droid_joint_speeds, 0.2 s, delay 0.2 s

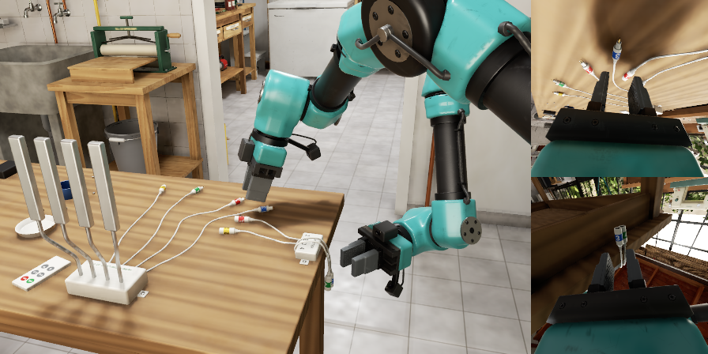R joints 14 58 136 -68 -75 -28, 524 -106 793, 49 87 -4, -87 49 -5, 22. L joints -32 65 75 -44 56 102, 726 -102 896, 23 22 -95, -67 74 1, 32. Camera 262 595 1300, 48 -77 -41, -86 -52 -4

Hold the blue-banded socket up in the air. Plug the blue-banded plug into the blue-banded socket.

[-0.02, 0.00, -0.02, -0.03, 0.01, 0.05, 0.76, 0.00, 0.00, 0.00, 0.00, 0.00, 0.00, 0.66]
